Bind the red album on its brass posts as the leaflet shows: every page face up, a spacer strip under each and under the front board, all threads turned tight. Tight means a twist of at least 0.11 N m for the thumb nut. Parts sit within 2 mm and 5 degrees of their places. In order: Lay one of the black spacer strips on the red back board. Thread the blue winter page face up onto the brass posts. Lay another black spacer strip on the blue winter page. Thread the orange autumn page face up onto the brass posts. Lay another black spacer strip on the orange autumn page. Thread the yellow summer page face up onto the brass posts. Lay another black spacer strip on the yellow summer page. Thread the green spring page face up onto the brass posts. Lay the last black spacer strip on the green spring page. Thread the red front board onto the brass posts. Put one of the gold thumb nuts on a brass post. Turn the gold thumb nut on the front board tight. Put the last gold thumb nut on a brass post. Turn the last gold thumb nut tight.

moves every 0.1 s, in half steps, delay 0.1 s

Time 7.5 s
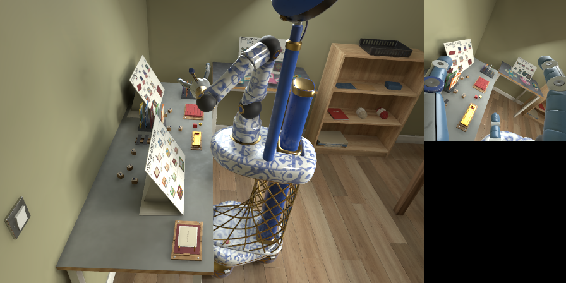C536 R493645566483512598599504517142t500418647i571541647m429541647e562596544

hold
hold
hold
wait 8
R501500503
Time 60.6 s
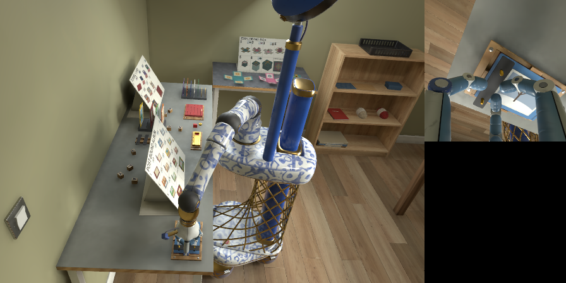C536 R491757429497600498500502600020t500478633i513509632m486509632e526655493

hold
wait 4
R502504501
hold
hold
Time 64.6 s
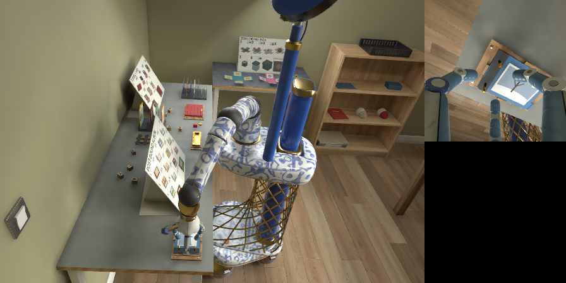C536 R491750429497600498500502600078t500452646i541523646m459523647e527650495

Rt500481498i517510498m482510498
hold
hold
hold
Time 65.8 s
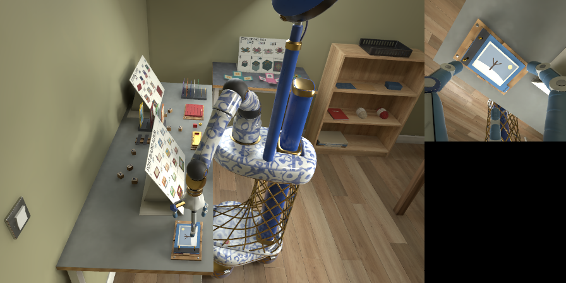C536 R494737449492599490481508598111t500435647i554531647m445532647e531623509

R499458600493476510500t500507500i490494500m509495500
R493462604493476510500t500508500i490494500m509494500
R487468604496478509500t500508500i490494500m509494500
R478472604498478510500t500508500i490494500m510494500
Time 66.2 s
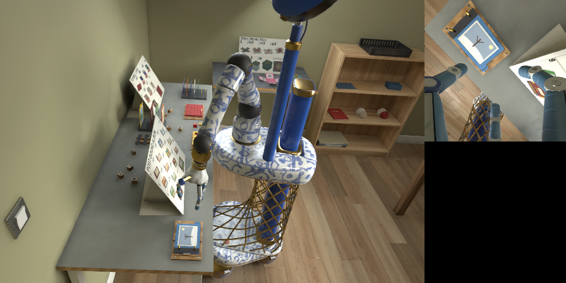C536 R494728471487597482463512592089t500443647i542524647m455526647e534607528

R474476604500480509500t500508500i489494500m510494500
R472478603502480510500t500508500i489494500m511494500
R468480602505480509500t500511499i489494499m511494499
R468482602505482509500t500512499i489493499m512493499
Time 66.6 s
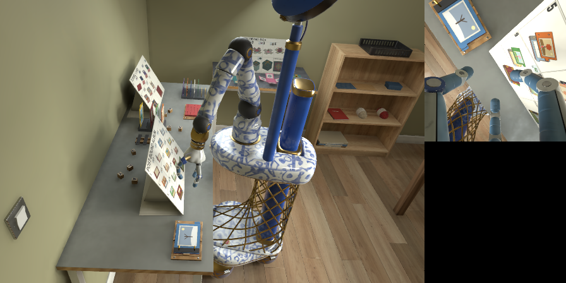C536 R489722493482596478448510585063t500453647i530517647m467519647e535599545

R469482600508484508500t500512500i490494500m511493500
R472480602510484507500t500512500i496498500m510494500
R472478603512484508500t500512500i496498500m505497500
R472478602512484508500t500512500i498499500m503498500
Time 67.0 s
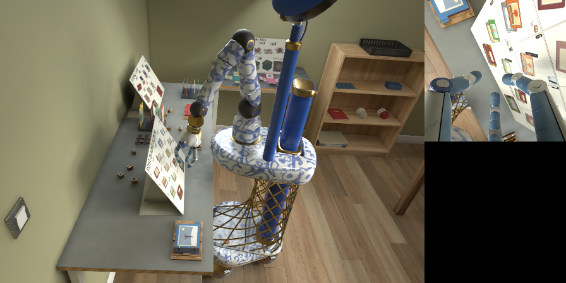C536 R483718516478596480436502577034t500468647i519511647m480511647e539595558

R474478602515484505500t500502499i495497498m505498498
R474478602515486505500t500501499i494496498m506497498
R476480603516486503500t500501500i501500500m501500500
R476482603516484503500t500505499i498499499m502499499
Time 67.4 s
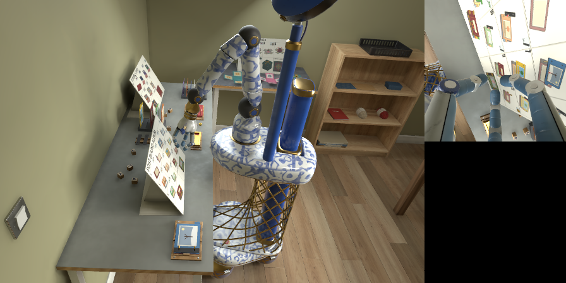C536 R477713539476596487428491569022t500476646i514508645m486508646e545593565

R475482605517484501500m502499499
R475484605515486500500t500503499
R473488606514486498500t500498501i503502501m497502501
R473490606513484495500t500500501i499499500m500499500
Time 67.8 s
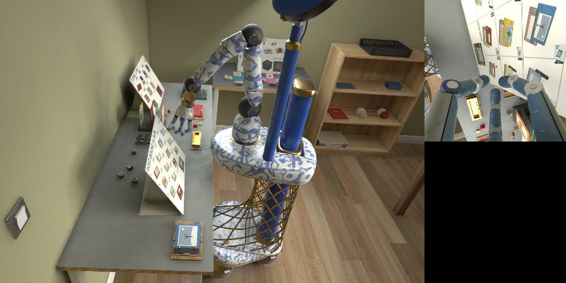C536 R473709562476597495420483558016t500481645i513507645m488507645e547593568

R471492605511484496500t500501500m501499500
R469494604511484496500
R466496605509484495500t500500501i504502502m496502502
R463500604507484494500
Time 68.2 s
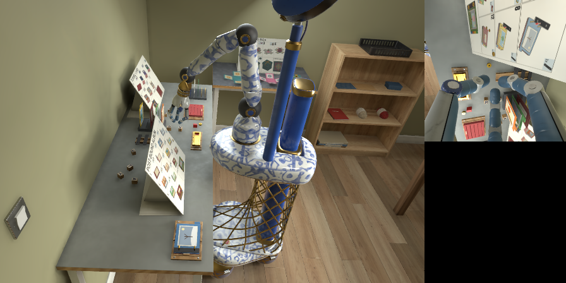C536 R467708585479598499413482546015t500481646i512507645m488507645e541594571

R461502603505482493500
R459504602503482493500
R455506601502480495500
R454508600501480494500
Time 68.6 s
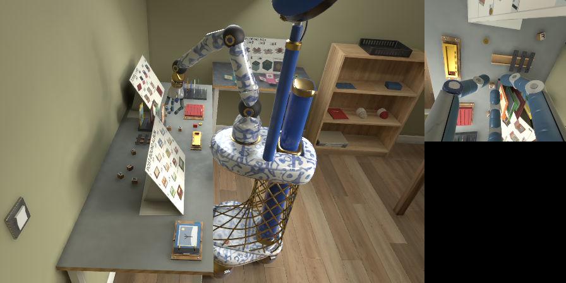C536 R460708608485599500407486534022t500481647i516509647m484509647e528598578

R454512598501480494500
R453516597498480495500
R453520595497480497500
R454524593497480497500
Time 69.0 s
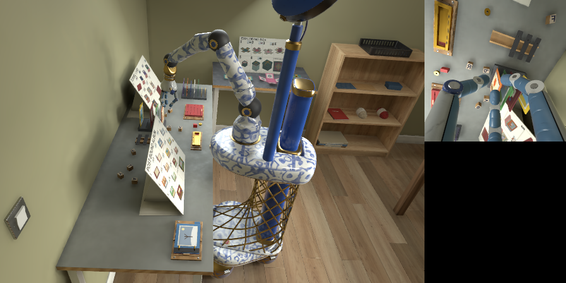C536 R450711629491600497402492519022t500481647i517509647m483509647e513608590

R459526582497480497500
R467526571498484499500
R477520551498490499500
R486512531500494500500
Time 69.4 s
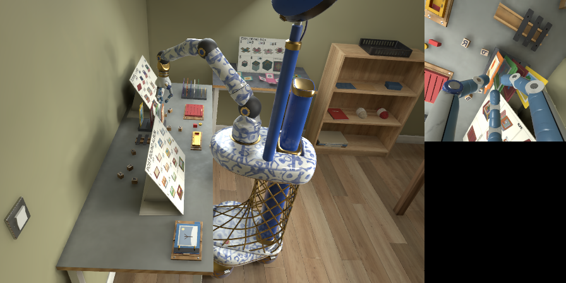C536 R442716648495600493400496505022t500481647i517509647m483509647e502623604

R492506514501496503500
hold
hold
hold
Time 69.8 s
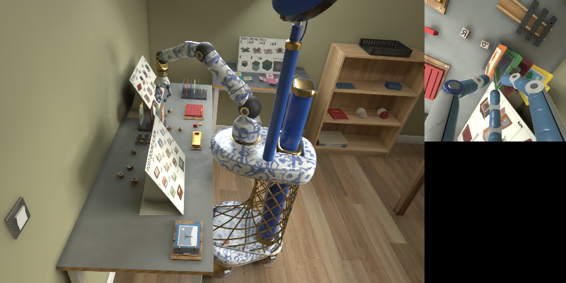C536 R440718652495600493400495501022t500481647i517509647m483509647e501627607

R502514501
R504526502
R502530501502500501500
R500528500
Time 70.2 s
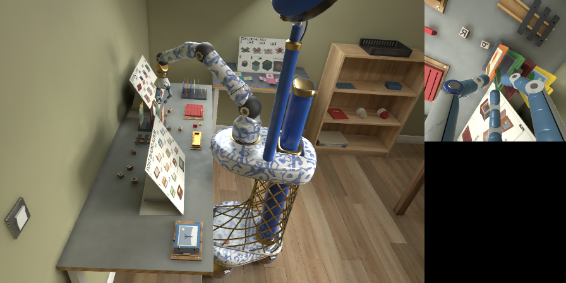C536 R440721652495600493400495501022t500481647i517509647m483509647e500628607

R500524500
R502518501
R500510500
hold
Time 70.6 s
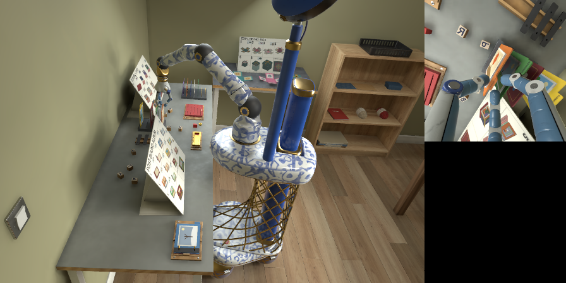C536 R440726653495600494400495501022t500481647i517509647m483509647e499629608

hold
Rt500503500i497499500m503499500
Rt500506500i495498500m505497500
Ri495497500m505497500
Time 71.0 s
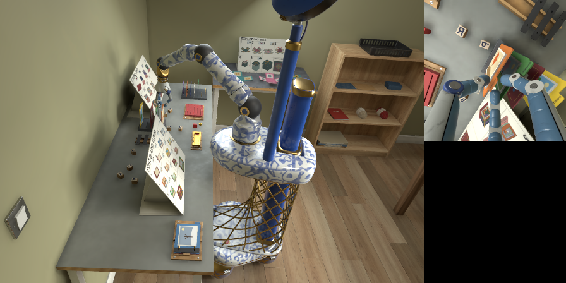C536 R440727652495600494400495501021t500481647i516509647m484509647e499630608

Rt500506500i495497500m505497500
Rt500505500i495497500m506497500
Rt500505500i495497500m506497500
Rt500506499i495497499m506497499
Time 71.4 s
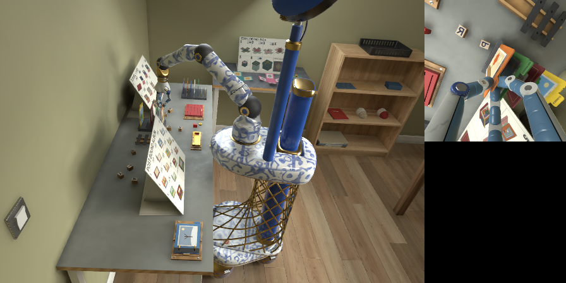C536 R440727652495600494400495501006t500489647i510506647m491506648e499630608

Rt500502499i498498499m503498498
Rt500507496i492494494m509494494
Rt500512492i485490489m515490489
Rt500516491i482489487m518488487
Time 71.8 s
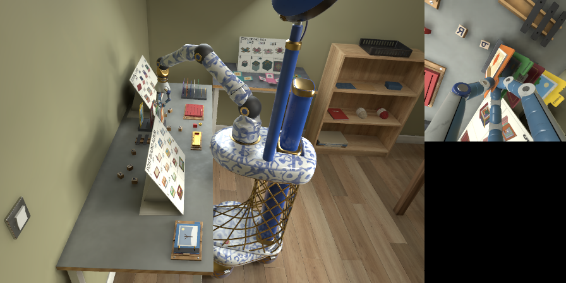C536 R440727652495600494400495501001t500491647i507505646m494505647e499630608

Rm516489488
Ri484489488
Rm516489488
Rm516488488
hold
R502496501
R502490501
R501488498
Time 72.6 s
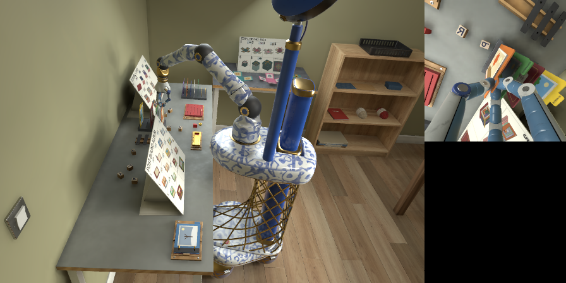C536 R440726653495600494400495501000t500491646i506504646m495504646e499629608

R501488498
R500488500
R500488500
R500488500m515488488
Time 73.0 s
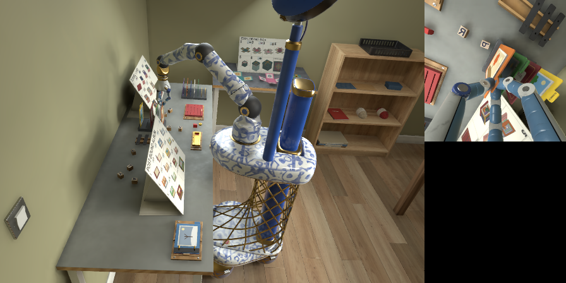C536 R440724652495600494400495501000t500491646i506504646m495504646e500628608

R500490500
R500494500
Ri485488489m514487489
hold
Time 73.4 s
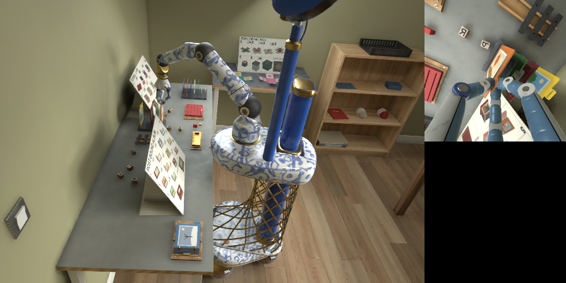C536 R440722652495600494400495501000t500491646i506504646m495504646e500628607

hold
R504486495498500499500t500518489i482487486m517486486
R508470486497502497500t500521487i479485483m521484483
R518458469498506490500t500521486i479485482m521484482
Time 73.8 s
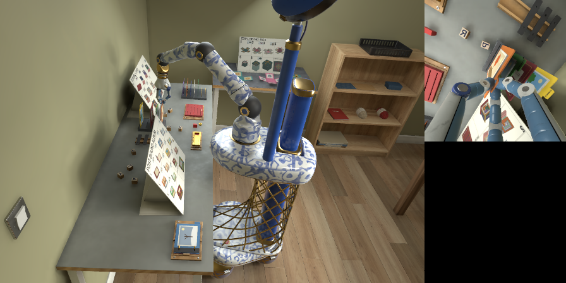C536 R441720652495600493400495501000t500491646i506504645m495504646e501627607

R526454450496508485500
R534454432494512480500
R542456420491514476500
R545460413490514474500
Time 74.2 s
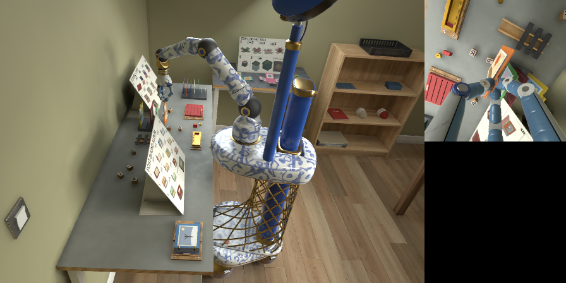C536 R447710639506599489401507509000t500491646i506503645m495503646e503620600

R546468411488516473500
R547476409487516475500
R546480407487516475500
R545486404485518474500i480484483m520483482
